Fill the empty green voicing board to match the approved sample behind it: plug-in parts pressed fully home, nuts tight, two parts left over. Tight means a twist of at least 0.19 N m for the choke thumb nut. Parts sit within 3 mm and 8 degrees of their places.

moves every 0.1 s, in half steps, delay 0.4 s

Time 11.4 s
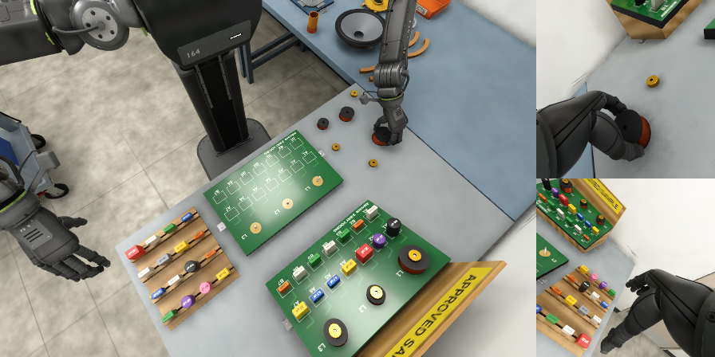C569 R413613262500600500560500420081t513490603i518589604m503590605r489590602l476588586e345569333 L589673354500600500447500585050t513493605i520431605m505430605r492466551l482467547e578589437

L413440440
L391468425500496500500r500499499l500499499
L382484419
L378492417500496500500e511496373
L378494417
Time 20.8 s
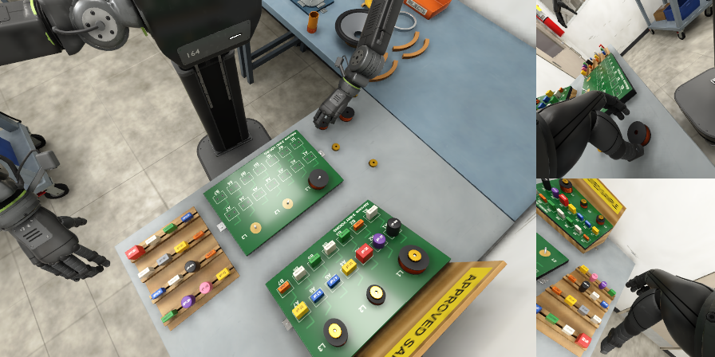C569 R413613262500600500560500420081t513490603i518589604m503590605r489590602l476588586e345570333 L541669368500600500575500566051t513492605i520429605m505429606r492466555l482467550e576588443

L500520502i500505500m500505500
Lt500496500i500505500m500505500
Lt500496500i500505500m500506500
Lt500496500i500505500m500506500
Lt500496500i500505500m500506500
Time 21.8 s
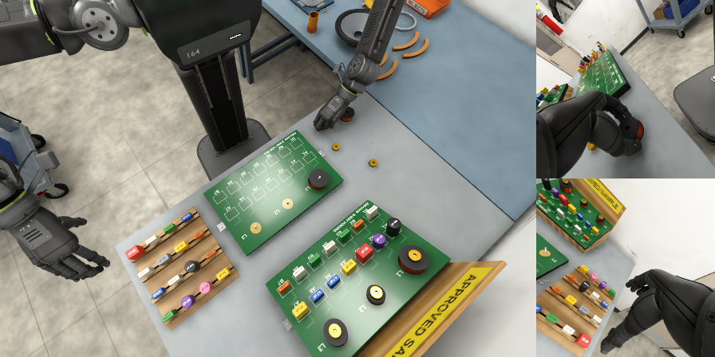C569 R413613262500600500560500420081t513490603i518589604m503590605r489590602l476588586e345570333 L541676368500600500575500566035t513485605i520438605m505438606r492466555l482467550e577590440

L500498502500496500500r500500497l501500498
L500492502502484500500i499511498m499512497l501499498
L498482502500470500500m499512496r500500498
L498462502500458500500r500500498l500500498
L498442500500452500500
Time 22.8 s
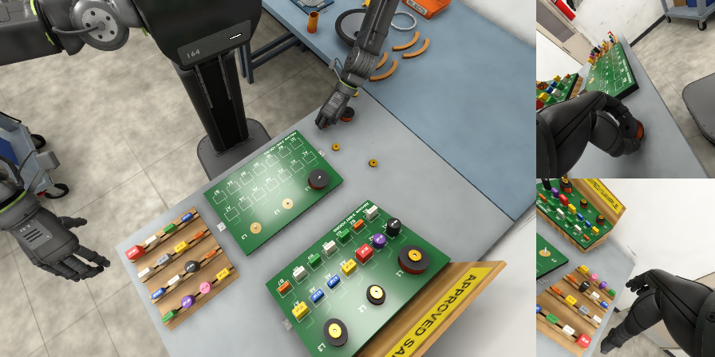C569 R413613262500600500560500420081t513490603i518589604m503590605r489590602l476588586e345570333 L542671368500600501561500579031t513483604i521440605m505440605r492466551l482466546e575589445

L440484368496448500500r500499499l500499499
L436492365496448502500
L432494365496448500500
L432496365496448500500
L434496365496448500500i498511497r499499499e458536322
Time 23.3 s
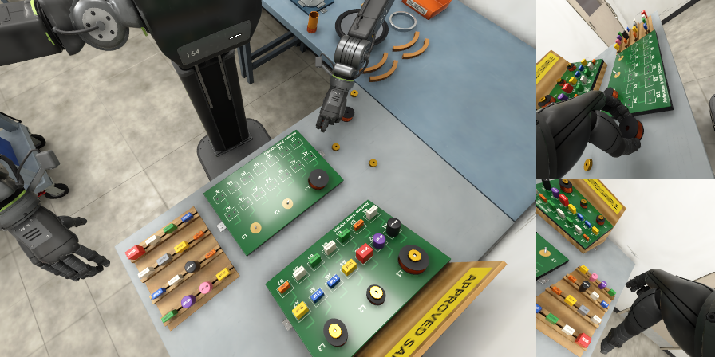C569 R413613262500600500560500420081t513490603i518589604m503590605r489590602l476588586e345570333 L536658355501600502532498595031t513483604i521440605m505440605r492466549l482466544e578588438

L434498365496450500500e444522326
L436498367498450500500e429516333
L436500373498450500500e417510343
L441502380498450500500e410494356
L450508398498450500500e409490376
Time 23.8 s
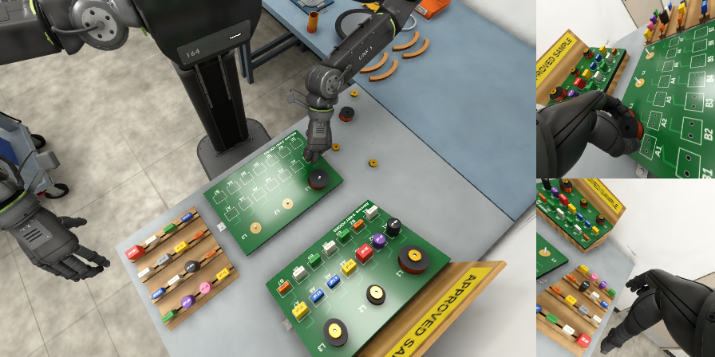C569 R413613262500600500560500420081t513490603i518589604m503590605r489590602l476588586e345569333 L525657331500600501501499600031t513483604i521440605m505440605r492466548l482465543e576595403

L461516420498450500500e413482396
L476522451500450500500e427484421
L487522477500452498500e441486442
L496516492500464498500e462492466
Le477498481
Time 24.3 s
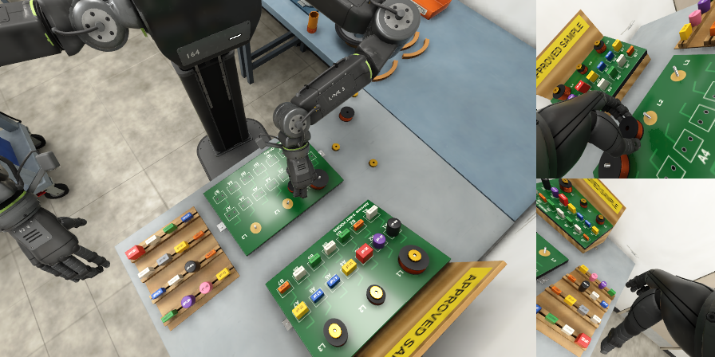C569 R413613262500600500560500420081t513490603i518589604m503590605r489590602l476588586e345569333 L513658305500600501468499595031t513483604i520440605m505440605r491465547l482465543e561596373

hold
hold
hold
hold
hold
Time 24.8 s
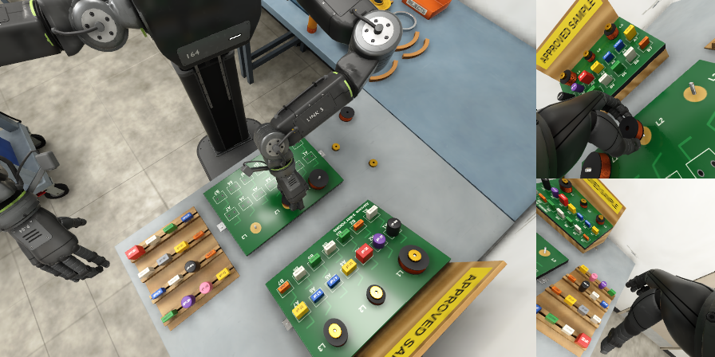C569 R413613262500600500560500420081t513490603i518589604m503590605r489590602l476588586e345569333 L509661296500600500441500581031t513483604i520440605m505440605r491465547l482465543e551594362

hold
L502500504e500492498
L502502504e496486494
L502506502e496484494
L500508502e492488492
L500510502e492490492
L500510502e494492494
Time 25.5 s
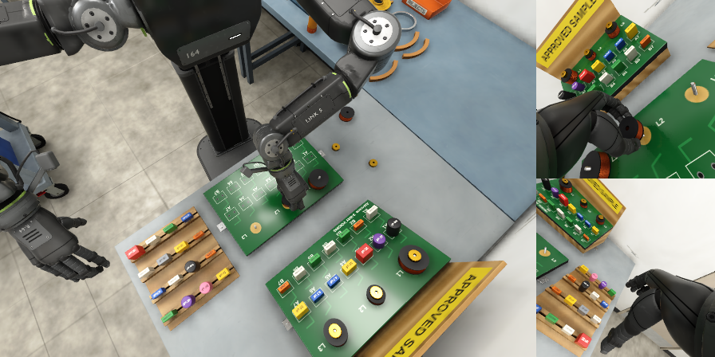C569 R413613262500600500560500420081t513490603i518589604m503590605r489590602l476588586e345569333 L509662296500600500439500579031t513483604i520440605m505440605r491465547l482465543e550593362

L500512504e494494494
L500514504e494496494
L500514504e492502494
L500514502e494504496
L500514502e492502494
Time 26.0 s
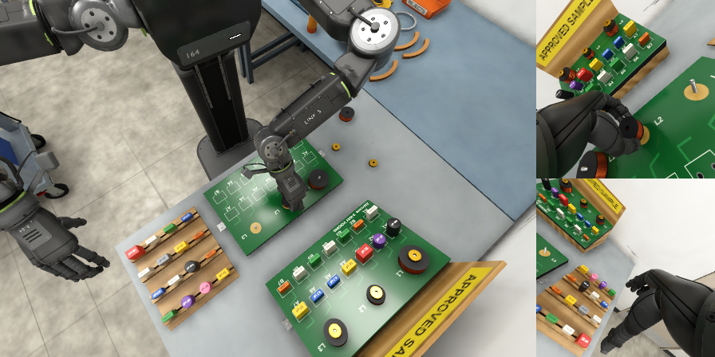C569 R413613262500600500560500420081t513490603i518589604m503590605r489590602l476588586e345569333 L509664296500600500439500579031t513483604i520440605m505440605r491465547l482465543e549591360

L502514502e494504496
L502514502e494504496
L502514504e496508498
L500514504e496508498
L500510504e496506498
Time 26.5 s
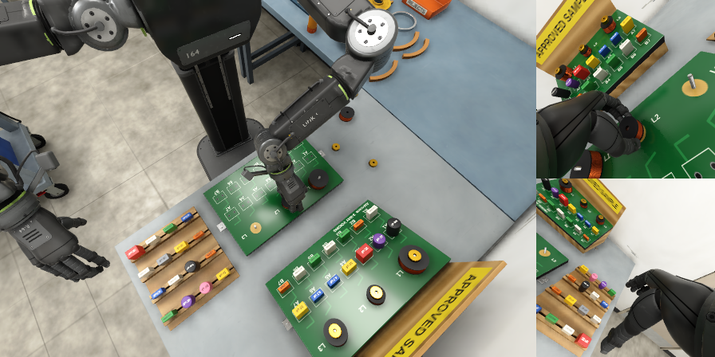C569 R413613262500600500560500420081t513490603i518589604m503590605r489590602l476588586e345569333 L509667296500600500439500579031t513483604i520440605m505440605r491465547l482465543e548591360

L500506502
hold
Lt503478494i498511497m501510497r500499500
hold
hold
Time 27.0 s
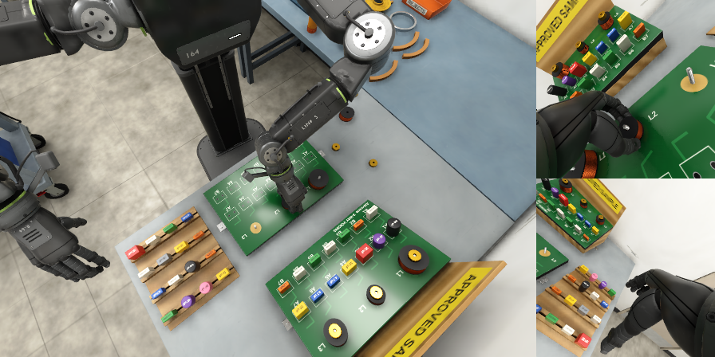C569 R413613262500600500560500420081t513490603i518589604m503590605r489590602l476588586e345569333 L509670296500600501439500579031t513483604i520440605m505440605r491465547l482465543e547592359

Lt501484497i499508498m500507498
Lt500495500i500502500m500502500
Lt500501500i500499500m499500500
Lt500501500i500499500m500499500
Lt500501500i500498500m500498500
Lt500502500i500498500m500497500
Lt500505500i500494500m500493500r500501501l500500501
Lt500508499i500491500m500491499r500501504l500502502
Lt500506500m500493500r500501503l501502505
Lt500503500r500502504l500501503
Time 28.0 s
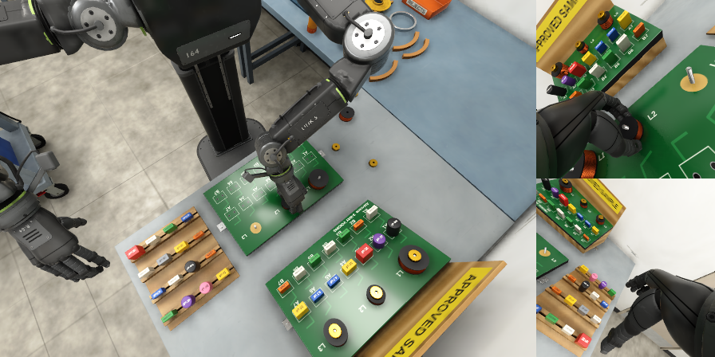C569 R413613262500600500560500420081t513490603i518589604m503590605r489590602l476588586e345569333 L509670296500600500439500579035t513486605i520438605m505438606r491464547l482465543e547592359

Lm500499500r500501505l500500502
Ll500500501
Ll500500501
Ll500500501
Lr500500501l500500501
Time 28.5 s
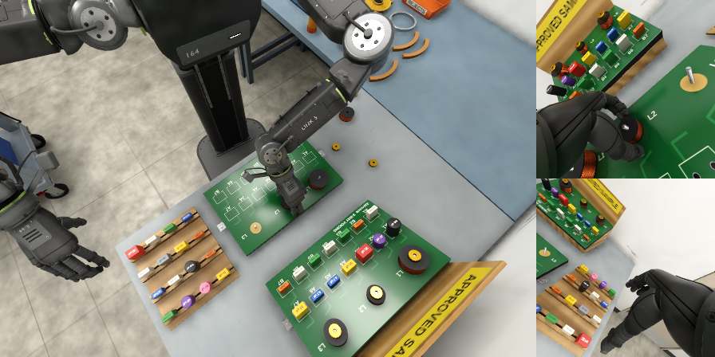C569 R413613262500600500560500420081t513490603i518589604m503590605r489590602l476588586e345569333 L509670296500600500439500579051t513493604i520429605m505429605r491466551l482467547e547592359

L500496502
Ll501500501
hold
L502492504500502500500
L502474504500510500500l500500501
L504456508500518500500t500503500i500496500m500496500
L515442525498526500500t500504500i500495500m500495500
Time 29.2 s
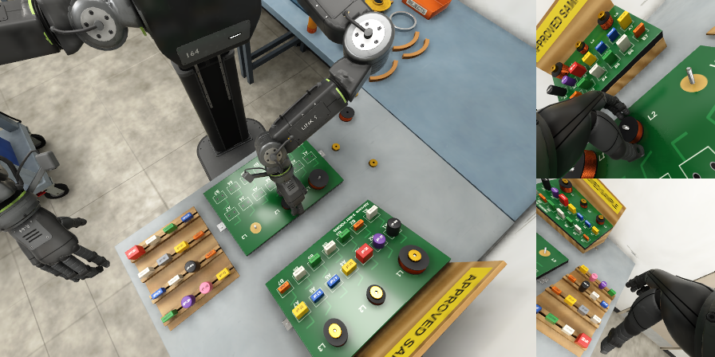C569 R413613262500600500560500420081t513490603i518589604m503590605r489590602l476588586e345569333 L509670296500600500439500579051t513493605i520429605m505429605r491466556l482467549e547592359

L530438551500528500500l500501500e562448549
L554452582500530500500e581448577
Re500514496 L571470607500530502500e590458602
L579486623500530502500t500501500e595472622
L584496631502530502500e590478636
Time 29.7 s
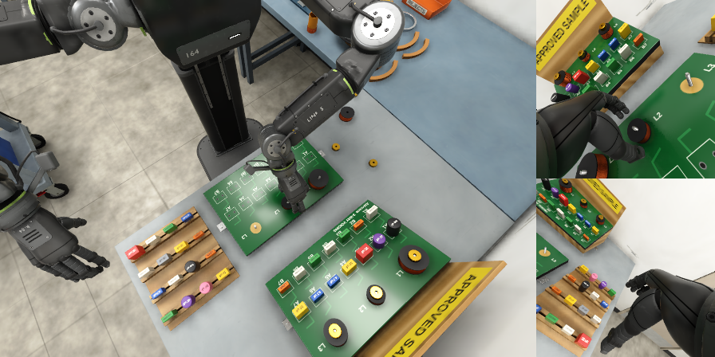C569 R413613262500600500560500420081t513490603i518589604m503590605r489590602l476588586e345569333 L510664298501600500447500585058t513496605i520425605m505425605r491466556l482467550e550588361

L584498635502530500500e585488656
L582500635502530500500e576508677
L582500635502530500500e561530698
L584502637502530502500e539536717
L586502636502530500500e518530725
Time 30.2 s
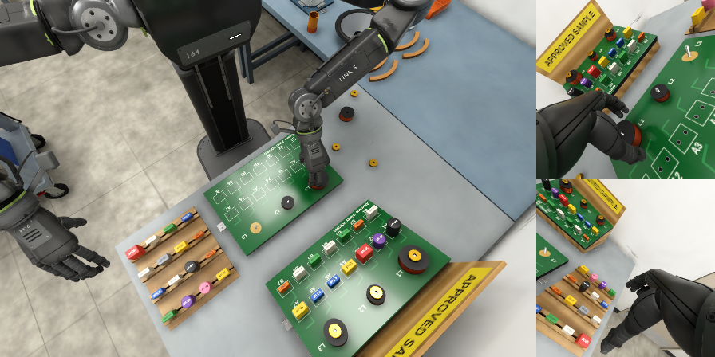C569 R413613262500600500560500420081t513490603i518589604m503590605r489590602l476588586e345570333 L524659319500600499466501594061t513497605i520424605m505424605r491466556l482467550e568581381

L584502637500530500500e490526725
L582500635500530500500e465522718
L582500633500528500500e443518705
L582502631500528500500e430512685
L579508625500528500500
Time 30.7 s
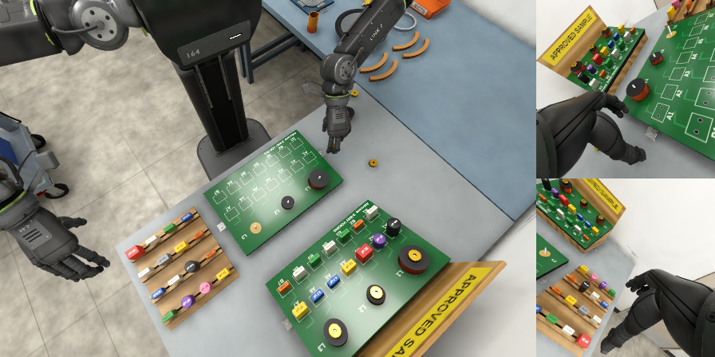C569 R413613262500600500560500420081t513490603i518589604m503590605r489590602l476588586e345570333 L541659344500600500486500599061t513498605i520424605m505424605r491466556l482467550e579584419

L567524603500530500500
L551540578500530500500
L532548547500530500500
L517546523500528500500
L508532510
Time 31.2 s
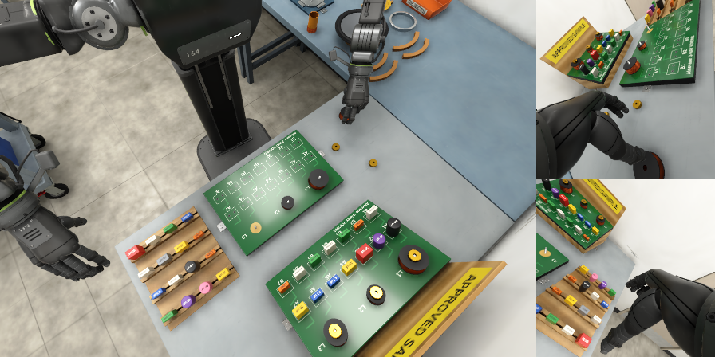C569 R413613263500600500560500420081t513490603i518589604m503590605r489590602l476588586e345570333 L557659370500600500506500600061t513498605i520424605m505424605r491466556l482467550e570588459

hold
hold
L498500502
hold
hold
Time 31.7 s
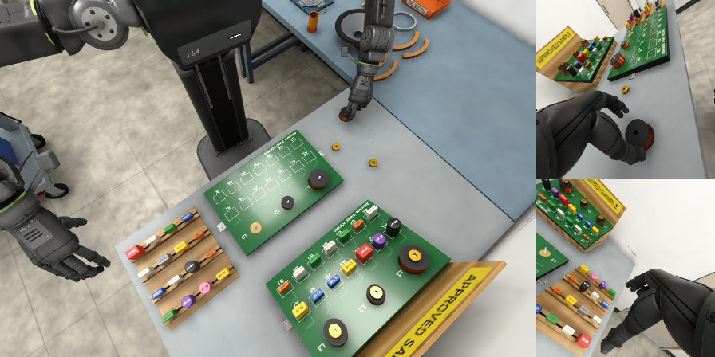C569 R413613262500600500560500420081t513490603i518589604m503590605r489590602l476588586e345571332 L562668377500600500523500597061t513498605i520424605m505424605r491466556l482467550e567587464

L500510500
L500522500500502500500
L500532500
L500534500t500498500i500503500m500503500
L500528500t500495500i500505500m500505500
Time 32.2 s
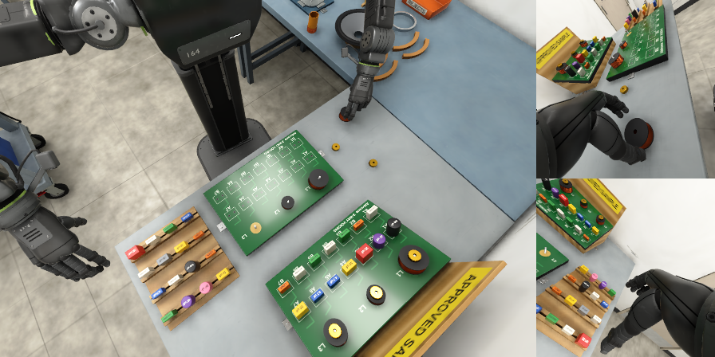C569 R413613262500600500560500420081t513490603i518589604m503590605r489590602l476588586e345571333 L562668377500600500524500597061t513498605i520424605m505424605r491466556l482467550e567587463

L500520500i500506500m500505500
L498512502t500496500i500505500m500505500
Lt500496500i500505500m500505500
Lt500496500i500505500m500505500
Lt500496500i500505500m500505500
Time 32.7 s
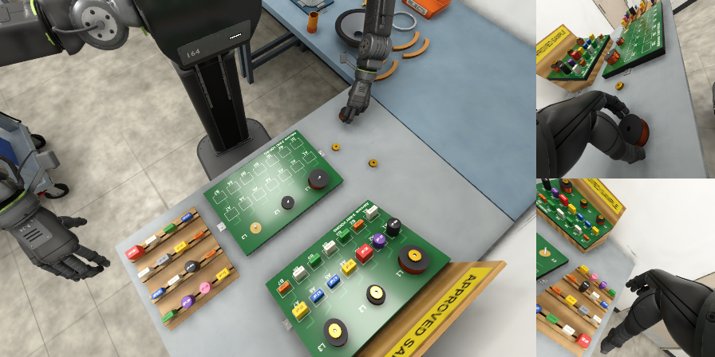C569 R413613262500600500560500420081t513490603i518589604m503590605r489590602l476588586e345570333 L562674377500600500525500597055t513495605i520428605m505427605r491466556l482467550e569588460

Lt500496500i500505500m500505500
Lt500496500i500502500m500502500
Lt501485498i499506499m500506498r500500498l501499499
Lt501474495i499510498m500510497l501499498
Lt502472493i499512497m500512496r500500497
L500498502500498500500t502471493i499514497m500514496l501500498
L500492500500494500500i499515497r500500498l500500498
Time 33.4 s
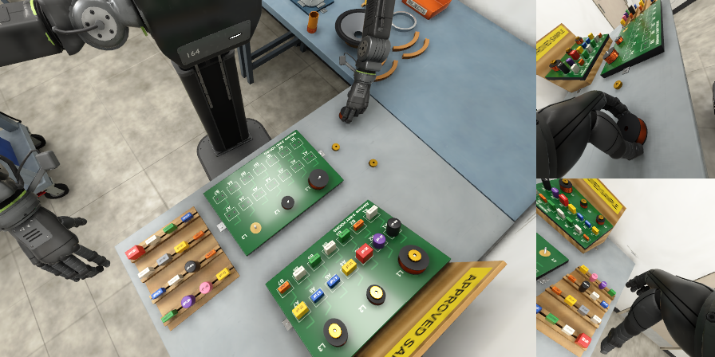C569 R413613262500600500560500420081t513490603i518589604m503590605r489590602l476588586e345570333 L562675377500600500525500597042t513489605i520435605m505435605r491466555l482467549e569588459

L500482500500488500500r500500498
L500462502500484500500r500500498l500500498
L498442500500482500500
L489418488500480500500r500500498l500499498
L477408473500480500500
L456420444500480498500
L434446419500480498500r500499498l500499499
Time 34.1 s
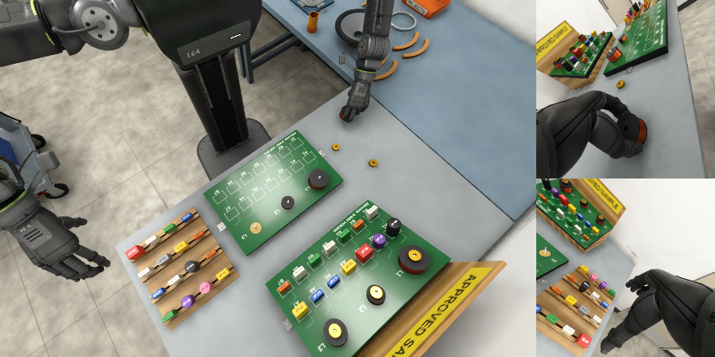C569 R413613262500600500560500420081t513490603i518589604m503590605r489590602l476588586e345570333 L563673377500600500520500598040t513488605i521436605m505435605r492466551l482466546e569588461

L422470399498480500500
L413484390498480500500
L409492386498480500500e561498333
L407494386498480500500
L407496386496480500500
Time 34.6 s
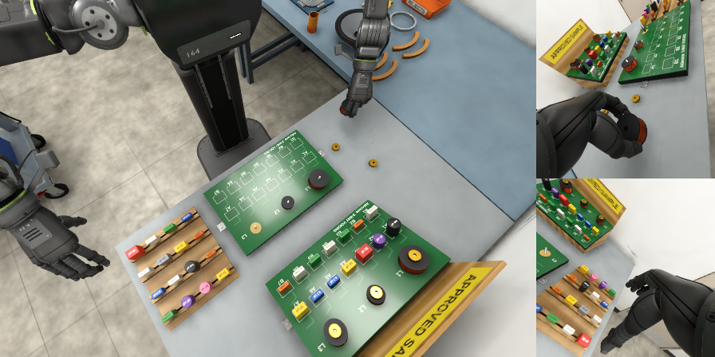C569 R413613263500600500560500420081t513490603i518589604m503590605r489590602l476588586e345571333 L558659372500600501508499600040t513488605i521436605m505435605r492467549l482466544e568587461

L407496386498480500500r500499499l500500499
L407496384498480500500e492514310
L407498386498480500500e474514315
L407498386498480500500
L407498386498480500500
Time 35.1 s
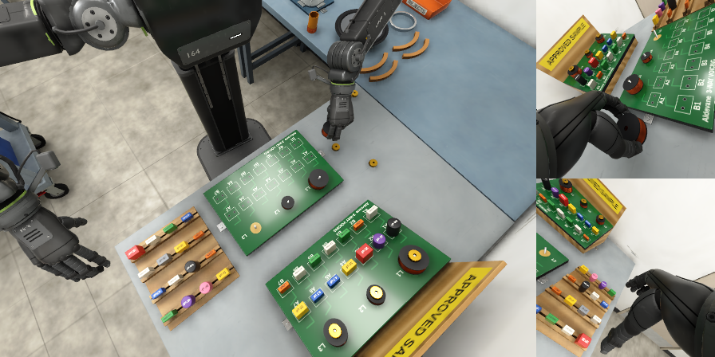C569 R413613262500600500560500420081t513490603i518589604m503590605r489590602l476588586e345570333 L542657350500600501495499600040t513488605i521436605m506435605r492466548l482465543e579587430

L405498388498480500500
L407498388498480500500e418520355
L407498388500482502500e410510366
L407498388500482502500e396486368
L407498388500480502500e382468373
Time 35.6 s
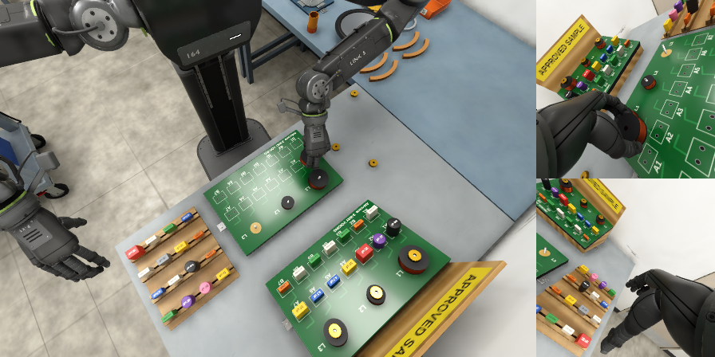C569 R413613262500600500560500420081t513490603i518589604m503590605r489590602l476588586e345570333 L522657325500600501480499598040t513488605i521436605m506435605r492465547l481465542e574591394

L409496388498480500500t503471492r500499500e377472387
L415496392498480500500e380490407
L420498397498480500500e379512423
L432502413498480500500e389528441
L443506428498480500500e404540458
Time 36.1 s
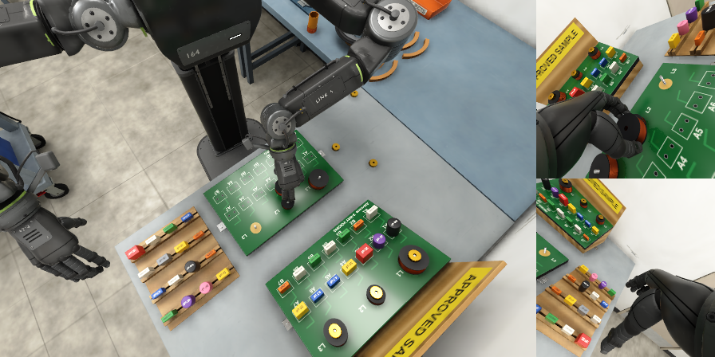C569 R413613262500600500560500420081t513490603i518589604m503590605r489590602l476588586e345570333 L503657302500600501468499595040t513488605i521436605m506435605r492465547l481465542e556591366

L464514456498482500500e431544475
L481518477498482500500e453544488
hold
L500508500500492500500
hold
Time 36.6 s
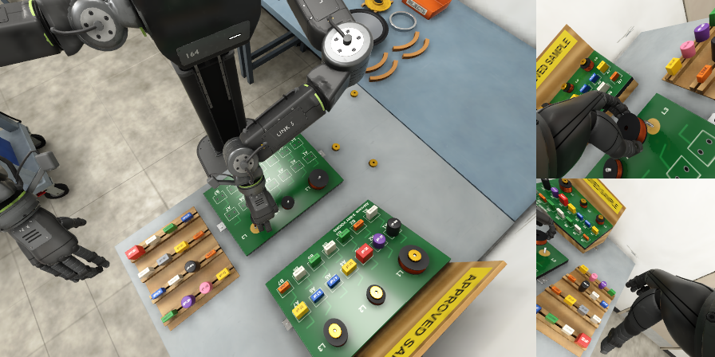C569 R413613262500600500560500420081t513490603i518589604m503590605r489590602l476588586e345570333 L489657283500600501456499590040t514488604i521436605m506435605r492464547l481465542e533592351

hold
hold
hold
hold
hold
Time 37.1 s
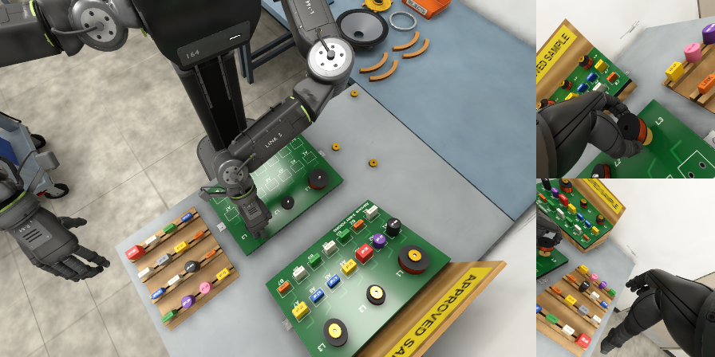C569 R413613262500600500560500420081t513490603i518589604m503590605r489590602l476588586e345570333 L485660279500600500448500585040t514488604i521436605m506435605r492464547l481465542e527598350

L502498504
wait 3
L502500502e498512502
Le498520504
L502502502
L502506502
L502508502
L500510502
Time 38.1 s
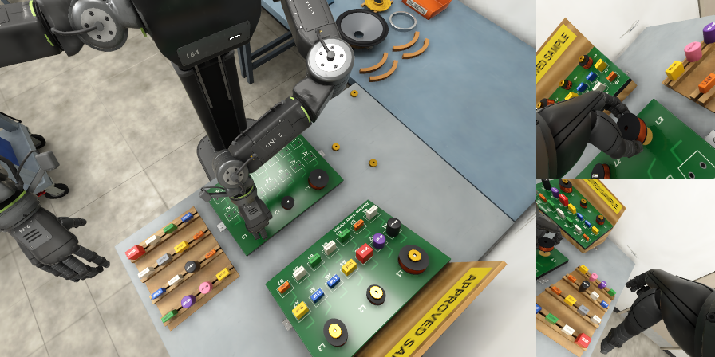C569 R413613262500600500560500420081t513490603i518589604m503590605r489590602l476588586e345570333 L485660279500600501448500585040t514488604i521436605m506435605r492464547l481465542e527598350

L500512504
L500512504
L502512504
L502512502e494518502
L500514502e494522504
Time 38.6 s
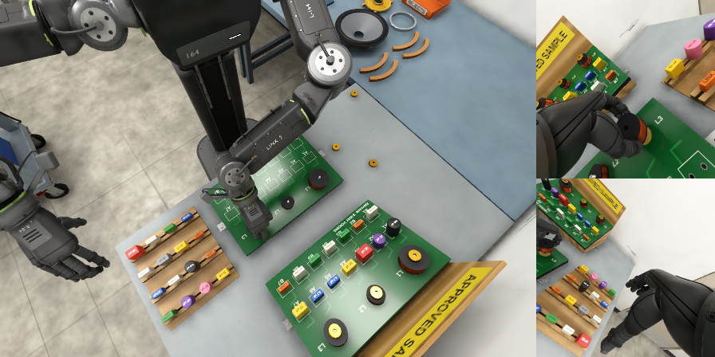C569 R413613262500600500560500420081t513490603i518589604m503590605r489590602l476588586e345570333 L485662278500600501448500585040t514488604i521436605m506435605r492464547l481465542e527601351

L500514504
L500514504
L502512504
L502512502
L500512502e494520506
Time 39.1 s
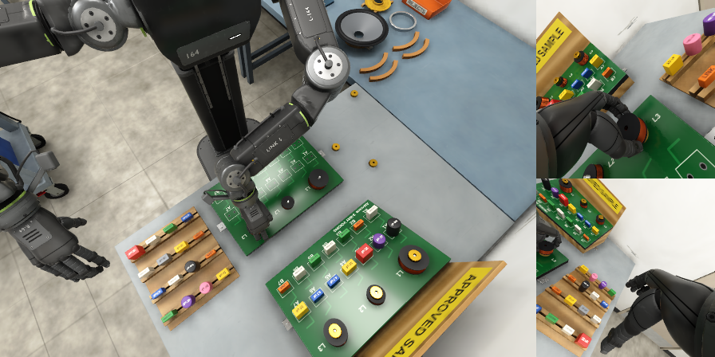C569 R413613262500600500560500420081t513490603i518589604m503590605r489590602l476588586e345570333 L485665278500600501448500585040t514488604i521436605m506435605r492464547l481465542e527604351

L500512502
L500508504
hold
hold
hold
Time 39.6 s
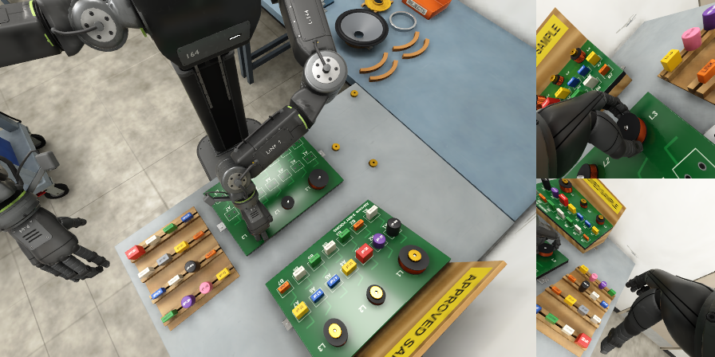C569 R413613262500600500560500420081t513490603i518589604m503590605r489590602l476588586e345570333 L485668278500600501448500585040t514488604i521436605m506435605r492464547l481465542e526607352

L500498502t502478495i498511498m500511497
Lt500493499i499504499m500504499
Lt500501500i500499500m500499500
Lt500501500
Lt500501500i500498500m500498500
Lt500501500i500498500m500498500
Lt500505500i500494500m500494500r500501501l500500501
Lt500509500i500490500m500490500r500500503l501502502
